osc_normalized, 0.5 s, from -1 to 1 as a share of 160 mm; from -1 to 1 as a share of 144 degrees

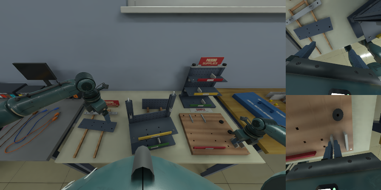R 359 -573 26, 2 0 -100, 0 -100 0, 6. L 418 219 225, 0 0 -100, -61 -79 0, 110. Base. Head 0 42. Camera 113 0 642, 74 0 -67, 0 -100 0

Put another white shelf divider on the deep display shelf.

[0.004, 0.142, 0.214, 0.008, -0.004, 0.064, 1.00, 0.000, 0.000, 0.000, 0.000, 0.000, 0.000, -1.00, 0.000, 0.000, 0.000, 0.000, 0.000]
